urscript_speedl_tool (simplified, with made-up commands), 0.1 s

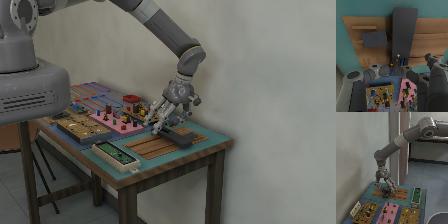R 20 476 1236, -22 97 8, -79 -13 -60, 3, tips 0 -16 158, 30 95 177, 0 10 161, -30 94 176. Base. Camera 521, 0 33 95, 100 -1 0

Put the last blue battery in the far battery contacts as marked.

speedl(in_tool([-0.004, 0.056, 0.030, 0.00, 0.02, -0.14]), a=5)
rq_move(255)
set_thumb([0.000, 0.000, 0.000])
set_index([0.000, 0.000, 0.000])
set_middle([0.000, 0.000, 0.000])
set_ring([0.000, 0.000, 0.000])
set_base([0.000, 0.000, 0.00])
